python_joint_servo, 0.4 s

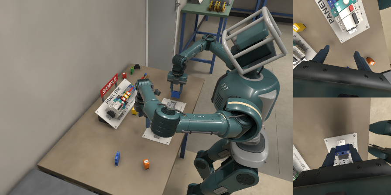R joints 96 47 -95 119 -87 88 -20, 386 -165 96, 0 -1 -100, -100 -4 0, 43. L joints 112 40 -112 102 -74 79 -76, 459 172 123, -1 -1 -100, -73 69 0, 78. Torso joints 399. Base. Camera 137 962 915, 29 -74 -61, -93 -37 1
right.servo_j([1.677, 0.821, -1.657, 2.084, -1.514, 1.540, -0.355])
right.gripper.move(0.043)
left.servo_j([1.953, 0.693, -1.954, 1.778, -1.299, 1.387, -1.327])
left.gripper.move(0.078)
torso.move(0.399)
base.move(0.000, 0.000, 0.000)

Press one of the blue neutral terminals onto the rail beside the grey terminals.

right.servo_j([1.657, 0.672, -1.691, 2.015, -1.541, 1.485, -0.237])
right.gripper.move(0.032)
left.servo_j([1.958, 0.901, -2.001, 1.635, -1.337, 1.444, -2.015])
